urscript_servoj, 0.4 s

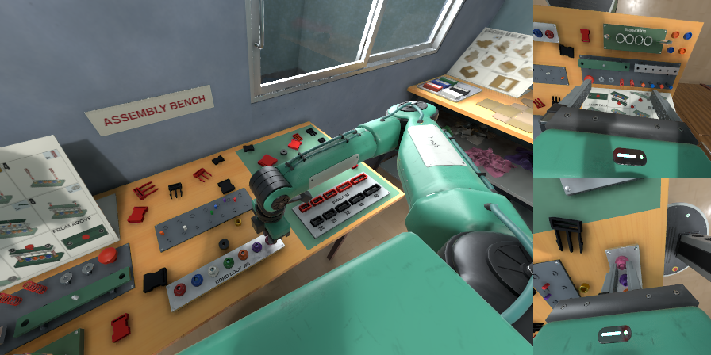R joints 82 45 -100 137 75 -84 -2, 362 -152 40, -1 0 -100, -100 -10 1, 16. L joints 101 82 -74 127 -71 111 -132, 386 401 286, -1 0 -100, 0 100 0, 110. Torso joints 560. Base. Camera 126 -32 571, 61 -28 -74, -42 -91 0
servoj([1.4273, 0.7885, -1.7427, 2.3943, 1.3031, -1.4621, -0.0407]) # right
rq_move(218) # right
servoj([1.7626, 1.4375, -1.2845, 2.2130, -1.2445, 1.9326, -2.3022]) # left
rq_move(0) # left
set_torso([0.560])
set_base([0.000, 0.000, 0.0000])

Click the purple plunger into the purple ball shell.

servoj([1.4527, 0.7891, -1.7182, 2.3956, 1.3465, -1.4771, -0.0468]) # right
set_base([0.000, 0.000, -0.0002])
